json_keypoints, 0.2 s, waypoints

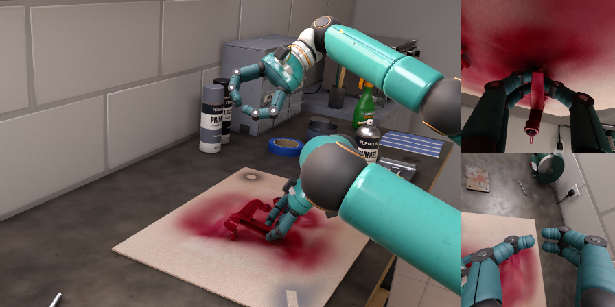R 665 0 292, 44 66 -60, 85 -10 51, 9, tips 0 -13 130, 12 12 130, -12 13 131. L 584 -43 26, 48 8 -87, -36 93 -11, 7, tips 0 13 144, 12 -10 145, -12 -12 147. Camera 213 851 557, 45 -82 -35, -86 -50 7
{"right": {"points": [612.2, -79.5, 364.8, 653.0, 1.6, 285.0, 677.7, -1.4, 299.9], "thumb": [0.0, -13.4, 129.5], "index": [11.5, 12.4, 130.5], "middle": [-11.5, 12.9, 130.8]}, "left": {"points": [526.5, -53.0, 130.5, 579.2, -30.7, 24.2, 588.8, -55.8, 27.1], "thumb": [0.0, 12.7, 143.8], "index": [11.5, -10.4, 145.1], "middle": [-11.5, -12.4, 146.8]}}

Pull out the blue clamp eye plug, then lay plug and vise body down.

{"right": {"points": [612.2, -79.5, 364.9, 653.0, 1.5, 285.0, 677.9, -1.4, 300.1], "thumb": [0.0, -13.7, 129.8], "index": [11.5, 12.5, 131.0], "middle": [-11.5, 13.3, 131.2]}, "left": {"points": [526.4, -53.0, 130.0, 574.0, -16.5, 22.2, 594.3, -69.8, 28.4], "thumb": [0.0, 32.7, 144.7], "index": [11.5, -31.4, 146.1], "middle": [-11.5, -31.4, 145.8]}}
